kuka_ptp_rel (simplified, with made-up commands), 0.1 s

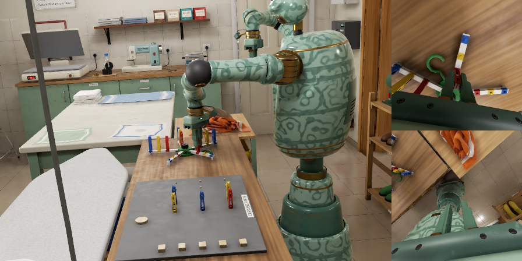R joints 132 45 -91 130 -92 113 -132, 299 -159 329, 0 0 -100, 0 -100 0, 21. L joints 104 48 -120 114 107 -79 74, 417 233 60, 0 1 -100, 25 97 1, 12. Torso joints 368. Base. Camera -371 1798 598, 44 -86 -27, -90 -44 -7

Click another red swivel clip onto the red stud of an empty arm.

L: GRIP(0.2)
